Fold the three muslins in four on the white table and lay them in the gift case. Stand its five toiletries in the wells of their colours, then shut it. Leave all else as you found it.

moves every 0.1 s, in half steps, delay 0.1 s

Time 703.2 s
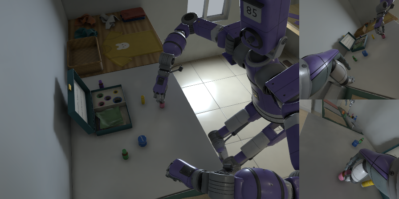C547 R508729464500600500459500409014t515530625i524558626m506560625r490540566e552662549 L516697338480597517575526439013t515473624i515433626m506456574r490460566e614672317

Rm499494497r500500497
Rt502514496i498492497m500493497r500500497
Rr500500497
Rr500500497
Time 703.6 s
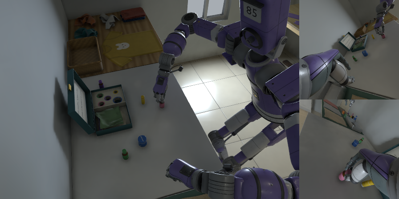C547 R508729464500600500459500409012t515532624i523558626m506559625r490540562e552662549 L516697338480597517575526439013t515473624i515433626m506456574r490460566e614672317

Rr500501497
R500496500
R500478500500502500500r500501497
R500458500500504500500
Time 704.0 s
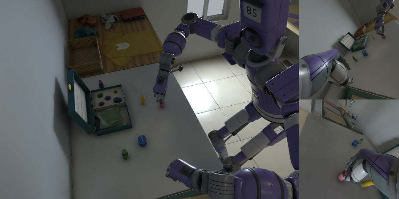C547 R508728464500600500458500409012t515532624i523558626m507559625r490541558e552662549 L516697338480597517575526439013t515473624i515433626m506456574r490460566e614672317

R497448501500510500500
R494446498500518500500m499493497r500501499
R491450496500522500500
R486450496500522500500
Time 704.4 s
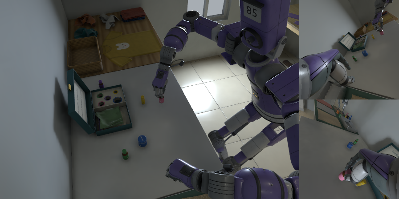C547 R507717464500600500449500414012t515532624i523558626m506559625r490542556e554660550 L516697338480597517575526439013t515473624i515433626m506456574r490460566e614672317

R482450495500522500500e492482495
R480454494500520500500e488478492
R486470496500512500500e493490496
Re497498498
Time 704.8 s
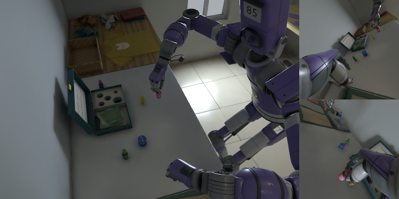C547 R503707463500600500437500422012t515532624i523558626m506559625r490543556e552656549 L516697338480597517575526439013t515473624i515433626m506456574r490460566e614671317

R500500500
hold
hold
B503496500
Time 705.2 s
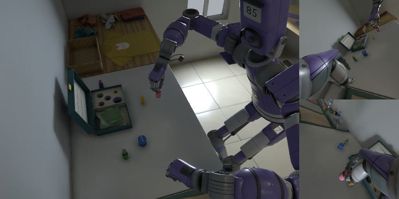C547 R503706463500600500436500423012t515532624i523558626m506559625r490543556e552656548 L516697338480597517575526439013t515473624i515433626m506456574r490460566e614672317

B509488500
B516480500
B521474500
B523471500
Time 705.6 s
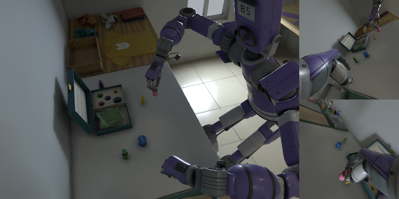C547 R497706467500600500437500423012t515532624i523558626m506559625r490543556e547656552 L510697342480597517575526439013t515473624i515433626m506456574r490460566e609671321

B524470500
B523472500
B519476500
B513483500
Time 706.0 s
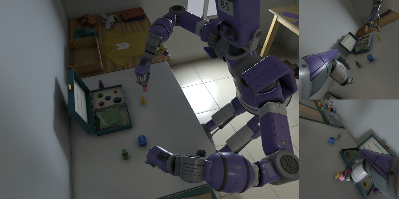C547 R483706477500600500437500423012t515532624i523558626m506559625r490543556e534656561 L497697352480597517575526439013t515473624i515433626m506456574r490460566e596672330

B507491500
hold
hold
hold
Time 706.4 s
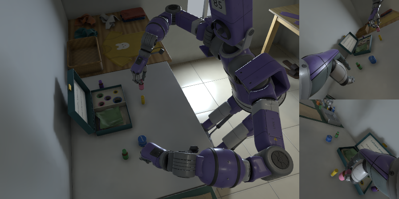C547 R480706479500600500437500423012t515532624i523558626m506559625r490543556e528656565 L493697355480597517575526439013t515473624i515433626m506456574r490460566e590672334

hold
hold
hold
hold
R470500495500508500500
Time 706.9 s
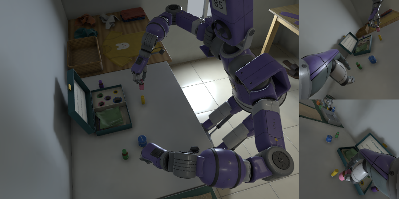C547 R480706479500600500437500423012t515532624i523558626m506559625r490543556e529656565 L493697354480597517575526439013t515473624i515433626m506456574r490460566e591672334

R439502491500518500500
R428504489500522500500t500514496r500501500
R431502489500522500500
R434502488500520500500
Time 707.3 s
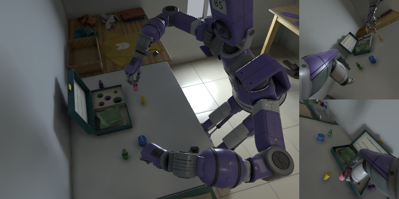C547 R469707478500600500429500430012t515532624i523558625m506559625r490543556e523656560 L493697354480597517575526439013t515473624i515433626m506456574r490460566e591672334

R432504487499520502500e466498464
R431506489501522503500e466496461
R433508490501522503500e467498459
R434508488500522500500
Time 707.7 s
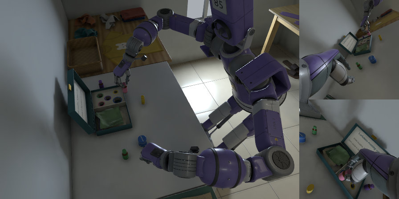C547 R454708475500600500418500442012t514532624i523557625m506559625r490544556e515656552 L493697354480597517575526439013t515473624i515433626m506456574r490460566e591671334

R435506487499520502500
R435512487501520503500
R434514488501520503500
R435518487500520500500
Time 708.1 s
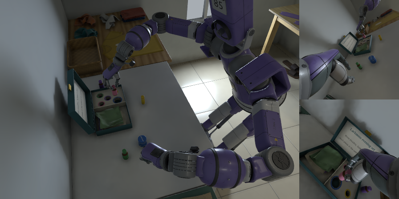C547 R440710472500600500410500456012t514532624i523557625m506559625r490544556e508657542 L493697354480597516575526439013t515473624i515433626m506456574r490460566e591672334

R437522488500518500500
R438526486501518503500e476508442
R442528486501516503500
R465518492501510503500
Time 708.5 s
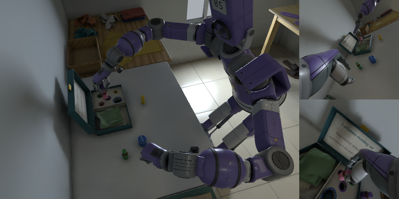C547 R426714469501600500405501469012t514532624i523557625m506559625r490544556e502659530 L493697354480597516575526439013t515473624i515433626m506456574r490460566e591672334

R488506497
Rt502514496
hold
hold
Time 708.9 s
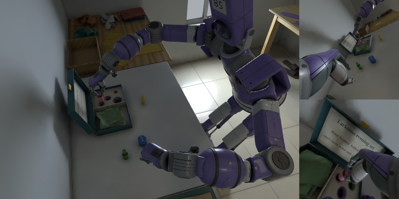C547 R421717468500600500404500473012t514532624i523557625m506559625r490544556e501660525 L493697354480597517575526439013t515473624i515433626m506456574r490460566e591672334

R497510501
R494518498
R493522496
R495520497
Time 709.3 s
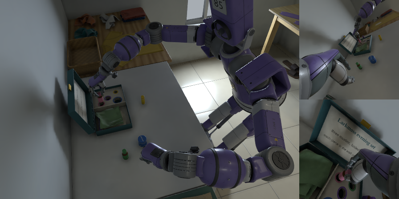C547 R421719468500600500404500473012t515532624i523557625m506559625r490544556e501661524 L493697354480597517575526439013t515473624i515433626m506456574r490460566e591672334

R497514501
hold
R500500500
hold
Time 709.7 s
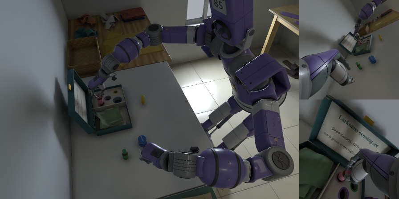C547 R420722468500600500404500473012t515532624i523557625m506559625r490544556e500663523 L493697354480597517575526439013t515473624i515433626m506456574r490460566e591672334

hold
R501502498
R501506498
R500508500
R500508500
R500508500
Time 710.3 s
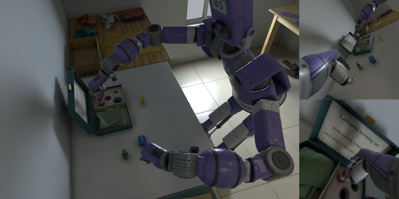C547 R420723468499600500404500473012t515532624i523557625m506559625r490544556e500663523 L493697354480597517575526439013t515473624i515433626m506456574r490460566e591672334

R500508500
R500508500
R500506500
R500506500
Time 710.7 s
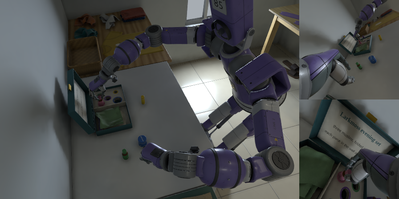C547 R420725468500600500404500473012t515532624i523557625m506559625r490544556e500664522 L493697354480597517575526439013t515473624i515433626m506456574r490460566e591672334

R500506500
R500504500
hold
hold
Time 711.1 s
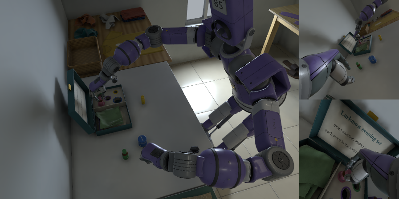C547 R420726468500600500404500473012t515532624i523557625m506559625r490544556e500665522 L493697354480597517575526439013t515473624i515433626m506456574r490460566e591672334

R500502500
R500506500
R500506500
R500506500
R500508500
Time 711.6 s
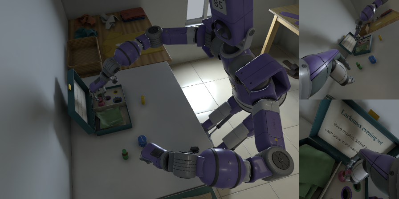C547 R420727468500600500404500473012t515532624i523557625m506559625r490544556e500665522 L493697354480597517575526439013t515473624i515433626m506456574r490460566e591672334

R500508500
hold
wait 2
Rt501507498i500496499m500496499
R500502500t500501500i500499500m500499500
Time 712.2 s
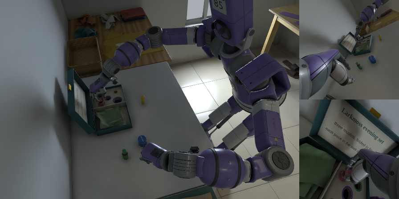C547 R420728468500600500404500473012t515532624i523557625m506559625r490544556e500666522 L493697354480597517575526439013t515473624i515433626m506456574r490460566e591672334

Rt500499500i500501500m500501500
Rt500498500i499502500m500502500
Rt500498500i499502500m500502500
Rt500498500i500503500m500503500
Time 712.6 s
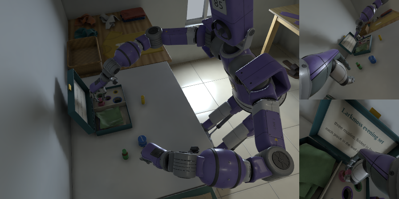C547 R420728468500600500404500473015t515530624i524559626m506561625r490544556e500666522 L493697354480597517575526439013t515473624i515433626m506456574r490460566e591672334

Rt500493500i500510500m500508500r500498504
Rt500489500i500514500m500513500r500497506
Rt500492500r500497507
Rr500499505
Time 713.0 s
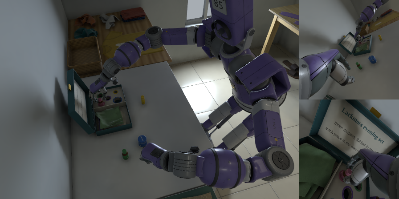C547 R420728468500600500404500473032t514523624i523569626m506570625r490541560e500666522 L493697354480597517575526439013t515473624i515433626m506456574r490460566e591672334

Rr500500504
hold
hold
hold
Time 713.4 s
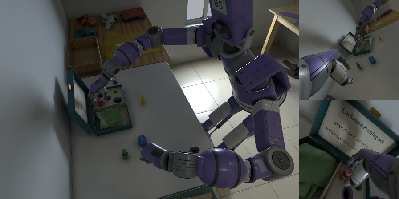C547 R420728468500600500404500473041t514519624i523575626m506575625r490540566e500666522 L493697354480597517575526439013t515473624i515433626m506456574r490460566e591672334

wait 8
R500486500
R502472501
R502466501
R500466500e500478504
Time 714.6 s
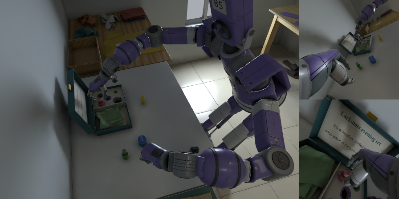C547 R420724468499600500404499473041t514519624i523575626m506575625r490540566e500665523 L493697354480597517575526439013t515473624i515433626m506456574r490460566e591672334

R500466500
R502470501
R500480500
hold
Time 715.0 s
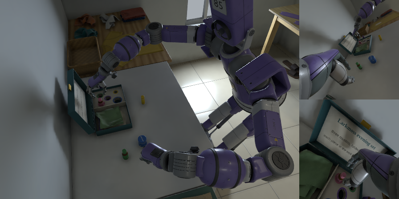C547 R420717468499600500404499473041t514519624i523575626m506575625r490540566e500661524 L493697354480597517575526439013t515473624i515433626m506456574r490460566e591672334

hold
hold
R530486476500494500500
R558470454500488500500
R565466444500486500500
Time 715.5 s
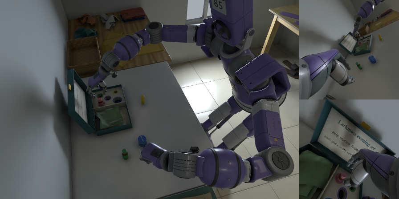C547 R423716466500600500404500472041t514519624i523575626m506575625r490540566e501660525 L493697354480597517575526439013t515473624i515433626m506456574r490460566e591672334

R560474441501486498500e499480497
R550484437501486498500e495486485
R545492431499486497500e493490474
R539496425498486499500
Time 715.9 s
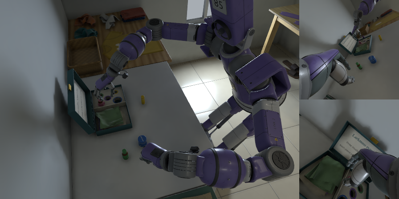C547 R436710453499600500408500462041t514519624i523575626m506575625r490540566e501656525 L493697354480597517575526439013t515473624i515433626m506456574r490460566e591672334

R537498421500484500500
R537504421500484500500
R534500417500486500500
R533502419500486500500e492498442
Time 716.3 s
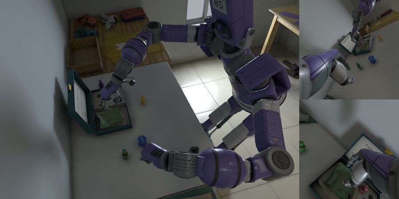C547 R444710436500600500413500451041t514519624i523575626m506575625r490540566e499656516 L493697354480597517575526439013t515473624i515433626m506456574r490460566e591671334

R533502416500486500500e494498439
R532502414500486500500e498502437
R531502415498486499500e501504436
R529502414498484499500e505504434
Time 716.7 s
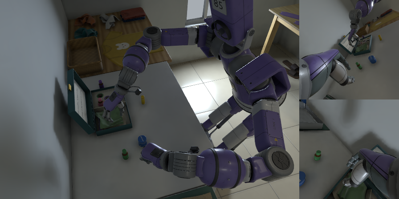C547 R451710417500600501418500442041t514519624i523575626m506575625r490540566e497656502 L493697354480597517575526439013t515473624i515433626m506456574r490460566e591672334

R527504415500484500500e508506432
R524506418499486502500e509508427
R523512420499488502500e515510429
R522522421499490502500
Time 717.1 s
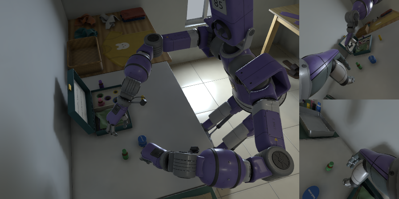C547 R458711399500600500426500433041t514519624i523575626m506575625r490540566e499658487 L493697354480597517575526439013t515473624i515433626m506456574r490460566e591672334

R522528426500492500500
R511522457500496500500
R503508485
hold
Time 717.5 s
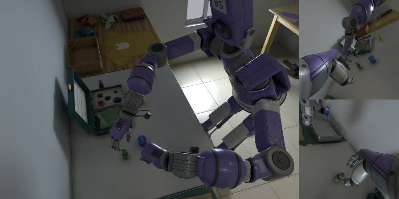C547 R462716384501600501430501429041t514519624i523575626m506575625r490540566e504661472 L493697354480597517575526439013t515473624i515433626m506456574r490460566e591671334

hold
R500500500
hold
R500502500
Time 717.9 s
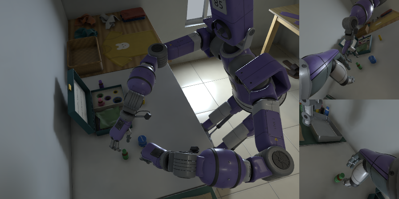C547 R462716384500600500430500429041t514519624i523575626m506575625r490540566e504661473 L493697354480597517575526439013t515473624i515433626m506456574r490460566e591671334

R499516497
R500532496
R500538496
R499538497
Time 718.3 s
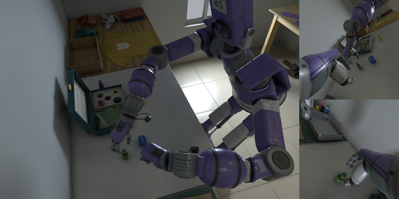C547 R462721384500600500430500429041t514519624i523575626m506575625r490540566e504663472 L493697354480597517575526439013t515473624i515433626m506456574r490460566e591671334

R500540500e505532496
R500536500
R500522500
R500506500
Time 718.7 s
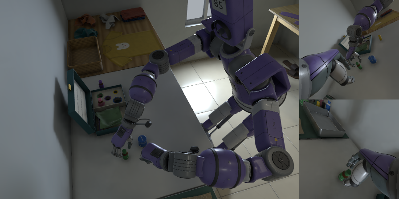C547 R461729383500600500430500429041t514519624i523575626m506575625r490540566e505669471 L493697354480597517575526439013t515473624i515433626m506456574r490460566e591672334

hold
hold
Rt501503500i501496500m500497500
Rt501506500i501494500m500495500
Ri500493500m500495500
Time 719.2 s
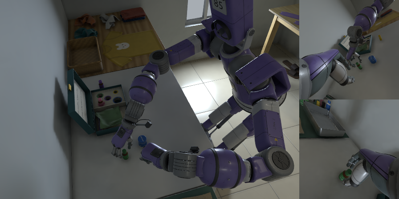C547 R462729383500600500430500429040t515519624i523574626m506575625r490540566e505670471 L493697354480597517575526439013t515473624i515433626m506456574r490460566e591672334

Rt500505500i500493500m500495500
Rt500504500i500493500m500495500
Rt500504500i500493500m500495500
Rt500504500i500493500m500495500
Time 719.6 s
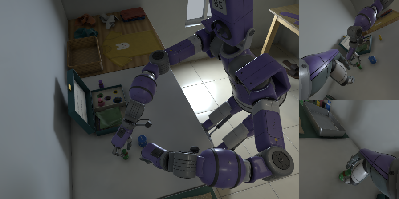C547 R462729383500600500430500429025t515526624i524564626m506568625r490540566e505670471 L493697354480597517575526439013t515473624i515433626m506456574r490460566e591672334

Rt500504500i500493500m500495500
Rt500504500i500493499m500495500
Rt500505500i500492499m500495500
Rt499500500i500498500m500497500
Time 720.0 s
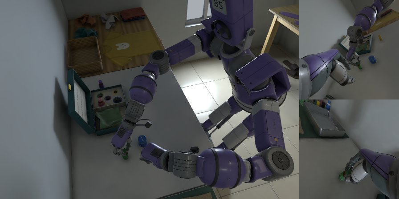C547 R462729383500600500430500429014t515530625i524556626m506562626r490540566e505670471 L493697354480597517575526439013t515473624i515433626m506456574r490460566e591672334

Rt500506498i499497499m500498498
Rt501512496i498496498m500496497r500500497
Rt502516495i498494497m500494497
Rm500493497r500500497
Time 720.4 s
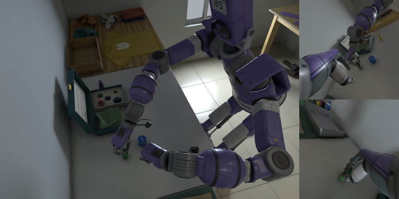C547 R462729383500600500430500429011t515532624i524554626m506561625r490540565e505670471 L493697354480597517575526439013t515473624i515433626m506456574r490460566e591672334

Ri498493497m500492497r500500497
hold
Rr500500497
hold
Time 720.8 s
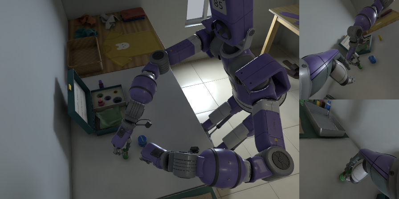C547 R462729383500600500430500429010t515533624i524554625m506561625r490540561e505670471 L493697354480597517575526439013t515473624i515433626m506456574r490460566e591672334

R500494500r500501497
R499468502
R497438505
R495422518500502500500r500501498
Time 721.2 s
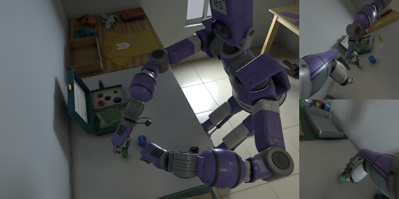C547 R461724384500600500430500429010t515533624i524554625m506561625r490541557e505669471 L493697354480597517575526439013t515473624i515433626m506456574r490460566e591672334

R491422532500504500500
R488444545500506500500
R486462551501506498500
R485480552501508498500e487482549
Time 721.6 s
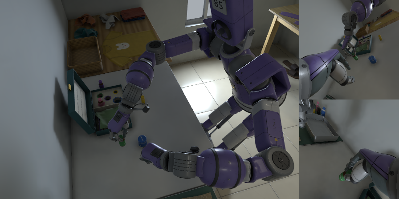C547 R459710391499600499427499431010t515533624i524554625m506560625r490542556e501661479 L493697354480597517575526439013t515473624i515433626m506456574r490460566e591672334

R483490556500510500500e487486549
R481496559500510500500e489492550
R480498564501510498500
R479496565501510498500
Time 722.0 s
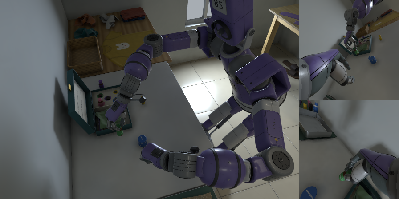C547 R455708404500600500422499437010t515533624i524554625m506560625r490542556e498658490 L493697354480597517575526439013t515473624i515433626m506456574r490460566e591672334

R477496569500510500500
R475496572500510500500
R473498575500512500500
R473498575501510498500e504494557
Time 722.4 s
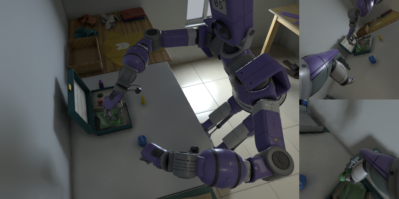C547 R450707420500600499418499443010t515533624i524554625m506560625r490542556e497659503 L493697354480597517575526439013t515473624i515433626m506456574r490460566e591672334

R472498577501510498500e504492553
R470498576500510500500e507496552
R468498579500510500500e508498550
R468498579500512500500t501514496i499494498r500501500e511498550
